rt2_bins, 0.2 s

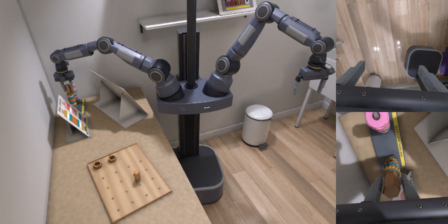R -74 -797 1000, 0 0 -100, -4 100 0, 38. L 387 497 1121, 0 0 -100, 0 -100 0, 110. Base. Camera 1331 -228 1730, -82 4 -57, 8 100 -5

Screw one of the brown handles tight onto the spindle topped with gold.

0 128 128 128 128 128 210 166 128 128 128 128 128 128 0 128 128 128
